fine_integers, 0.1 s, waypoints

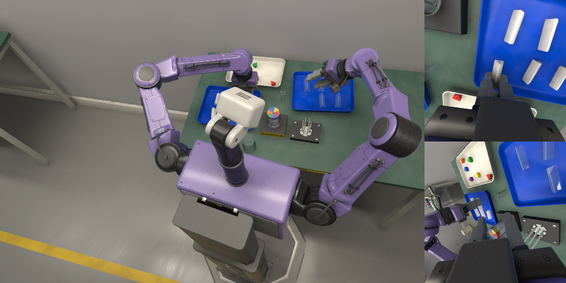R 522 -109 178, 0 71 -71, 0 -71 -71, 34. L 479 138 58, 0 -6 -100, -15 99 -6, 15. Base. Camera -252 -227 1257, 35 31 -88, 37 -91 -17
52180,-10923,17771,-23544,-32,-59,3395,47891,13819,5788,2318,-31232,942,1479,0,0,0

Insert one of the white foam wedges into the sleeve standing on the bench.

52226,-10909,17705,-23525,74,20,3395,50165,8267,9788,11705,-26729,5524,1154,-1,0,-13
